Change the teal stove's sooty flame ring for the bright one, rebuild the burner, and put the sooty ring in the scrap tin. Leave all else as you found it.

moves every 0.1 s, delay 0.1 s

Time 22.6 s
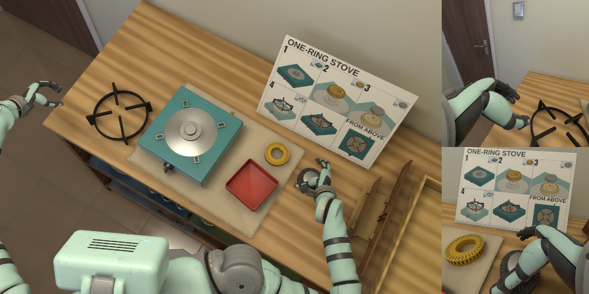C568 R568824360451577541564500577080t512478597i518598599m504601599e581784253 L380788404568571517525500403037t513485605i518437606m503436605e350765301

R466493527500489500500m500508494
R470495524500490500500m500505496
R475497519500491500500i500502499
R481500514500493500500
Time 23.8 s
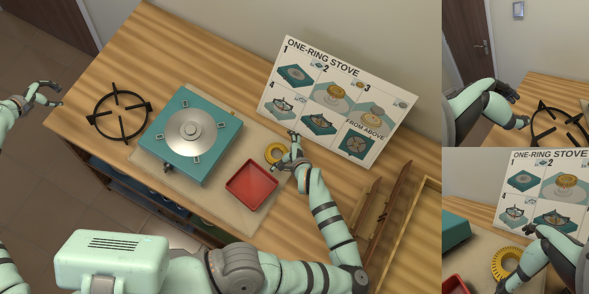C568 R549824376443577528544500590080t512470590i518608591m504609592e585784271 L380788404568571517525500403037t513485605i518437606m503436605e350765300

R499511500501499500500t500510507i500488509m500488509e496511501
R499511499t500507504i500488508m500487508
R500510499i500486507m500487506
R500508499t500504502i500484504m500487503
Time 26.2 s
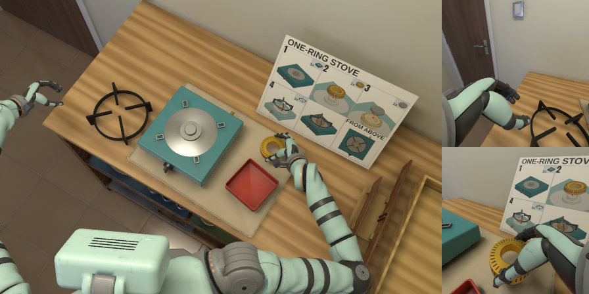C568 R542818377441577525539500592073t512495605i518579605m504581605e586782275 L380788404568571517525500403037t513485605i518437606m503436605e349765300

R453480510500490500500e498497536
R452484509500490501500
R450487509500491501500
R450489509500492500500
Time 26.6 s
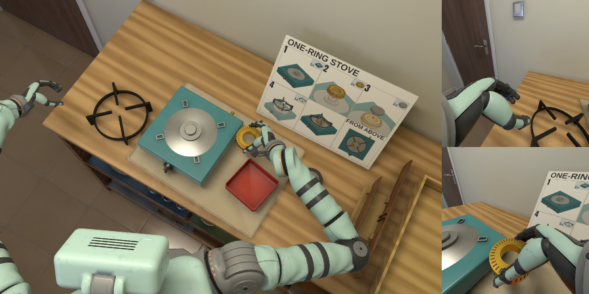C568 R522810381438577516525500597073t512495605i518580605m504581605e585779290 L380789405568571517525500403037t513485605i518437606m503436605e349765300

R450490510501491500500
R449491510501490501500e481509542
R451492509500490501500e477511541
R453493509500490500500e476510539
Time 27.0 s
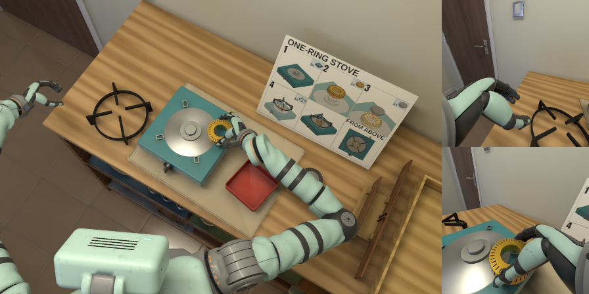C568 R496806386436577506510500600073t512495605i518579605m504581605e576782313 L380789405568571517525500403037t513485605i518437606m503436605e349765300

R459495507500491500500
R467498506500492500500
R479503503501494501500
R489508500500497501500
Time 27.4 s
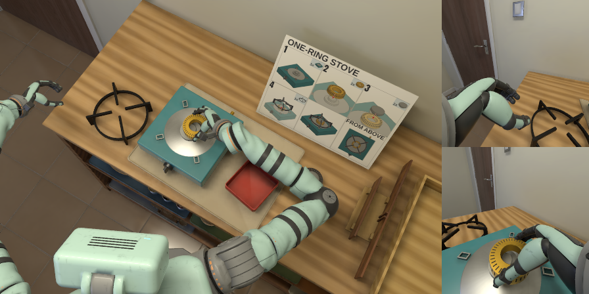C568 R480806389436577498497501600073t512495605i518579605m504581605e568785323 L380789405568571517525500403037t513485605i518437606m503436605e349765300

R496506499
hold
hold
R499498499
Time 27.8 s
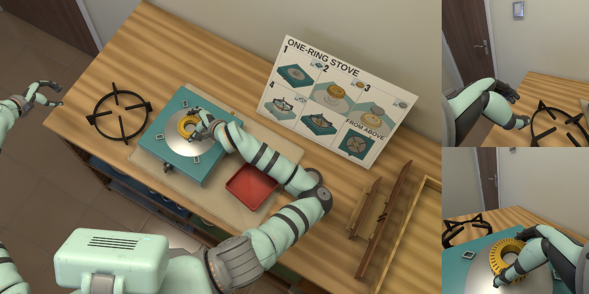C568 R478808390436577497495501600073t512495605i518579605m504581605e567786324 L380788404568571517525500403037t513485605i518437606m503436605e349765300

hold
R499500499
R499502500
R500503500
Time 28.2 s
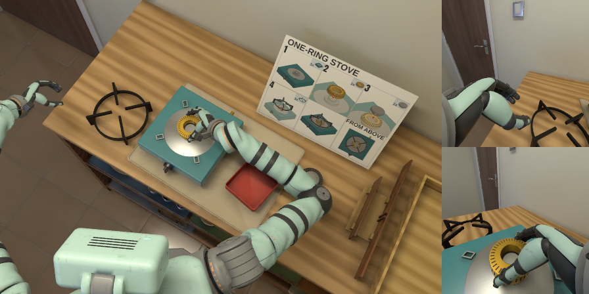C568 R478809390436577497496501600073t512495605i518579605m504581605e567787324 L380789404568571517525500403037t513485605i518437606m503436605e349765300

R500503499t501530501
R500504498
R500504498
R500503499
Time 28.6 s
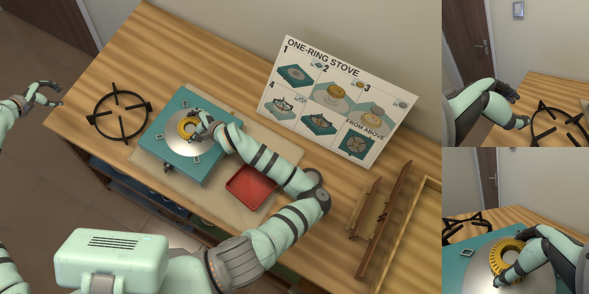C568 R478812390436577496495501600073t512495605i518579605m504581605e567788323 L380789404568571517525500403037t513485605i518437606m503436605e349765300

hold
R500499499499500500500
hold
hold
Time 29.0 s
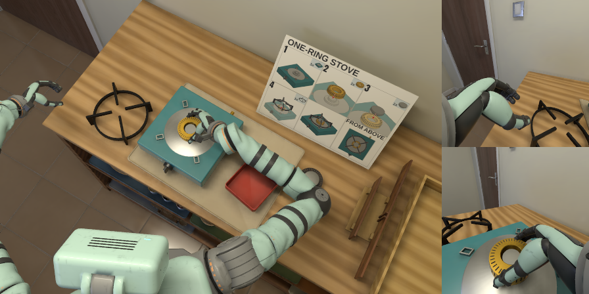C568 R478812390436577496495501600073t512494604i518579605m504581605e566788323 L380788404568571517525500403037t513485605i518437606m503436605e349765300

Rt500522503i499485501m500491500
R499498499t500506501i500496500m500497500
Rt500499500i500501500m500501500
R500496498i500501500m500501500
R500487498t501499500i500502500m500502500
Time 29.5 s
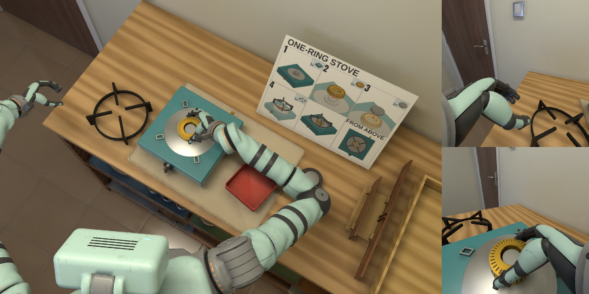C568 R478812390436577496495501600076t512492604i518580605m504581605e566788323 L380789404568571517525500403037t513485605i518437606m503436605e349765300

R502479498t501499500i500502500m500502500
R511483494501503500500t500495498i500504500m500507500
R522490490501507500500t500491496i500512497m500511498e513496484
R535496486500511501500t500494497
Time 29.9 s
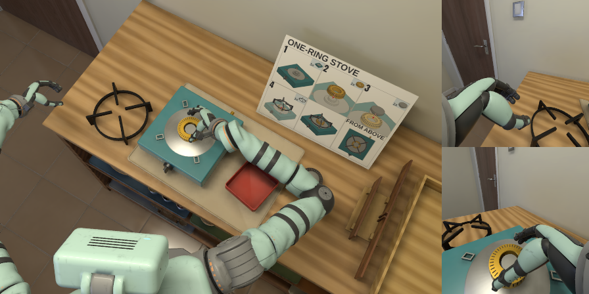C568 R482806389436577499499501600080t512489603i518584605m504587605e571784320 L380789404568571517525500403037t513485605i518437606m503436605e349765300

R544499483500513501500t500498498i500507497
R547501481501512501500
R547502480501512500500t501500500e520496455
R547503480500512500500t502499501
